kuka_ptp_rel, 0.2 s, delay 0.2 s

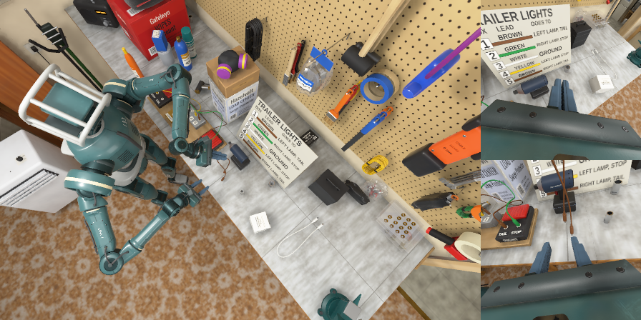R joints 55 61 -72 122 -113 30 4, 458 -98 113, 46 71 -54, 84 -55 -1, 40. L joints 116 10 -100 95 -117 86 96, 557 0 309, 78 14 -61, 17 -98 0, 2. Torso joints 509. Base. Camera 682 -325 1274, -5 32 -95, 99 16 0

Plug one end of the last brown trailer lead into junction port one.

L: GRIP(0.0)
